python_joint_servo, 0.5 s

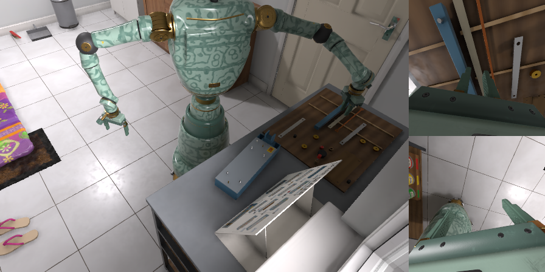R joints -24 86 -50 98 42 -17 88, 102 -523 682, 0 0 -100, -56 -83 0, 110. L joints 39 76 -45 69 109 -88 103, 394 625 867, 0 0 -100, 100 -2 0, 27. Torso joints 344. Base. Camera 1238 -353 1798, -65 19 -73, 24 97 3
right.servo_j([-0.424, 1.493, -0.868, 1.710, 0.739, -0.303, 1.545])
right.gripper.move(0.110)
left.servo_j([0.674, 1.335, -0.790, 1.206, 1.906, -1.542, 1.800])
left.gripper.move(0.027)
torso.move(0.344)
base.move(0.000, 0.000, 0.000)

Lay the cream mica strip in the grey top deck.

left.servo_j([0.643, 1.333, -0.739, 1.160, 1.916, -1.563, 1.097])
